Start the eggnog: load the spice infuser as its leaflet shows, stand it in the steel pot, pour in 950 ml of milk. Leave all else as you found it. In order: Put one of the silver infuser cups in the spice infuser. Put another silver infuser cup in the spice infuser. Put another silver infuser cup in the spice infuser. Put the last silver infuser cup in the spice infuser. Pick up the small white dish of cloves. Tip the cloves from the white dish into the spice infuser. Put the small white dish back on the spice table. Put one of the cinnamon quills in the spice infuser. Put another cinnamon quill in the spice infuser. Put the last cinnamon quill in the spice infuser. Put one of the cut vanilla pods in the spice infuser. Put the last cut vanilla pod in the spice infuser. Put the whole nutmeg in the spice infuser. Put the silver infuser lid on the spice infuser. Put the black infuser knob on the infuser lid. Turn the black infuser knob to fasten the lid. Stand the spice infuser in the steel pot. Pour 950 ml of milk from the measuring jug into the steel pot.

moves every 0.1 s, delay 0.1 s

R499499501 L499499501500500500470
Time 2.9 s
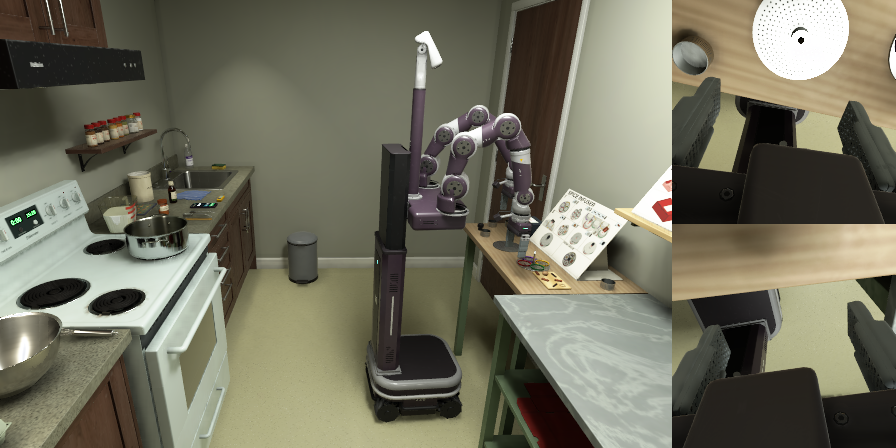C520 R682671633499600500508500400094e659548641 L705658713500600500507500400094e661548730

L496505508
L492514519
L487522530
L484528538
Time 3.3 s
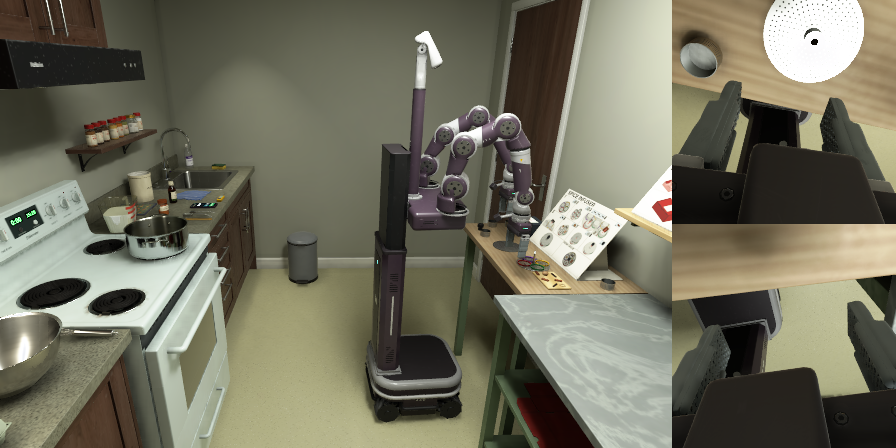C520 R682671633499600500508500400094e659548641 L703662719500600500507500400064e662549731

L483531542
L482533542
L484531537
L487527529
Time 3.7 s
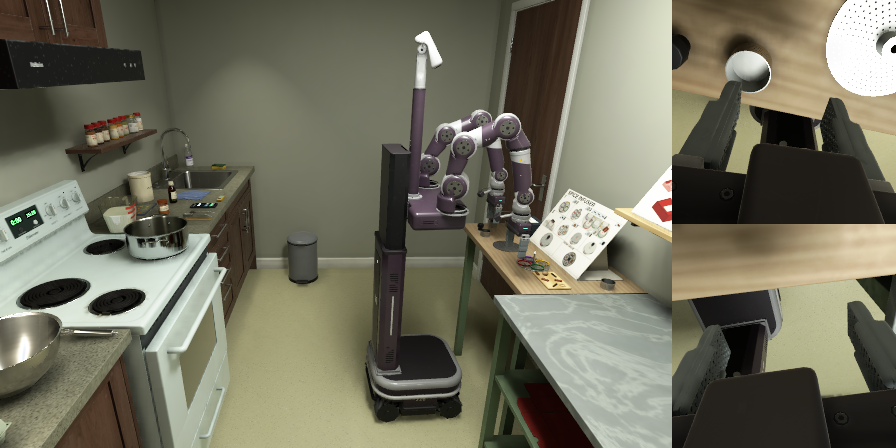C520 R682671634499600500508500400094e659548641 L696677737500600499507499400064e668554740

L491519518
L496507508
hold
L499499500
